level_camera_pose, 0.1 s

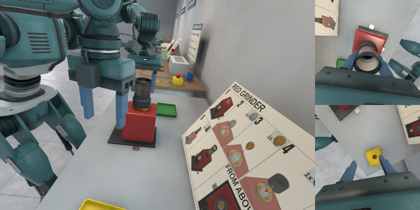R -91 176 288, 1 100 0, 94 -1 -34, 66. L -32 202 549, 0 100 -1, -100 0 -3, 57. Base. Camera 408, 5 43 90, 99 -11 0
R477544322501600500594499466066 L492550387500600499400500497057 B500500500

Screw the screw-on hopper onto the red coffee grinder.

L492551387500600499400500497047
